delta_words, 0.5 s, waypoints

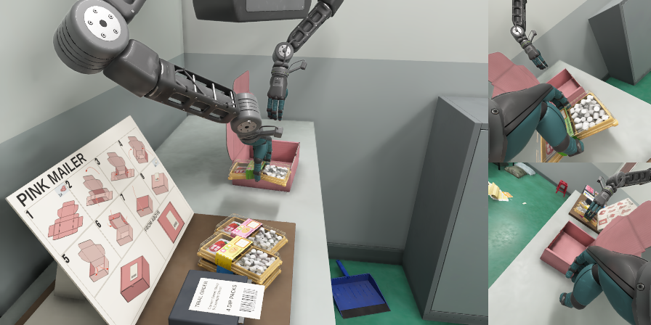R 139 408 1379, 3 99 14, -27 15 -95, 31, tips 15 24 124, 21 70 125, 3 69 125, -13 71 122. L 54 435 946, 2 100 6, -30 7 -95, 66, tips 15 -6 124, 21 -88 125, 4 -86 125, -13 -84 122. Base. Camera 1358, 1 40 92, 100 -1 0

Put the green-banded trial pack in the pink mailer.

R right 0 close 1t500499500i500499500r500501500 L right 17 up 2 away 124 tipaway 1 ccw 3 close 4t499497500i500501500m500500500r500502500 B500500500
